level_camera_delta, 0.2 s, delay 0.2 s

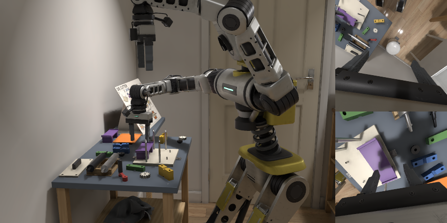R -133 428 1420, -1 100 -1, -93 0 37, 62. L -72 78 1053, 0 100 0, 27 0 -96, 110. Base. Camera 511, -1 21 98, 100 2 0

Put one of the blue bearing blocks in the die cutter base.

R434512575501578500500 L500500500 B500500500
